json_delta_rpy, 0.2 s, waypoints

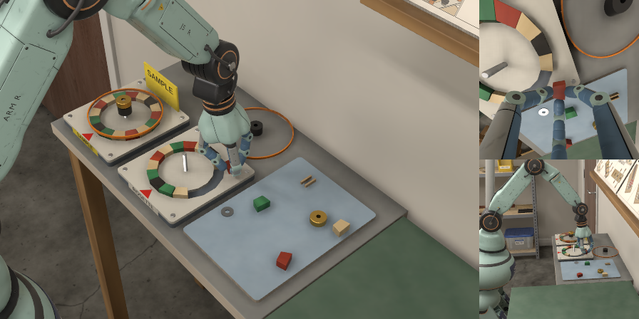R 488 27 54, 11 -8 -99, 63 -77 13, 16, tips 0 -19 146, 16 9 146, -10 6 144. Base. Camera -82 -757 1002, 43 58 -69, 80 -60 -1

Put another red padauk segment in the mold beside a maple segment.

{"arm": {"position": {"x": -12.4, "y": 17.5, "z": -2.0}, "rotation": {"roll": 1.3, "pitch": -1.2, "yaw": -14.0}, "grip": 0.01, "thumb": {"thumb_x": 0.0, "thumb_y": 4.6, "thumb_z": -2.0}, "index": {"index_x": -3.8, "index_y": -5.4, "index_z": -2.1}, "middle": {"middle_x": -0.1, "middle_y": -0.6, "middle_z": -0.3}}}
